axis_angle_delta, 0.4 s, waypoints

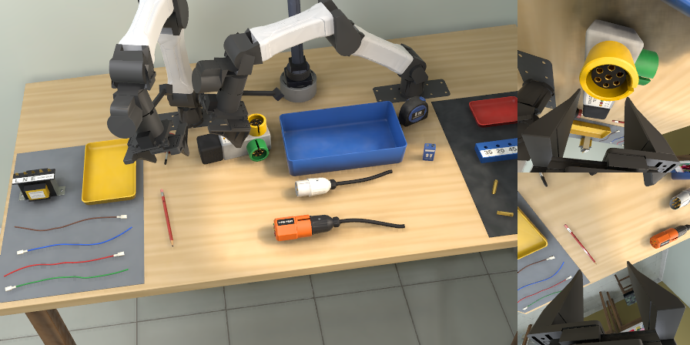R 348 -339 174, 23 21 -95, 13 96 24, 75. L 200 -189 65, 4 -31 -95, 99 15 0, 75. Camera 1383 -205 1250, -66 4 -75, 12 99 -6

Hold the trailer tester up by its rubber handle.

left position: -0.1 -0.4 -3.0; rotation: -0.96 -0.17 -0.24 0.8
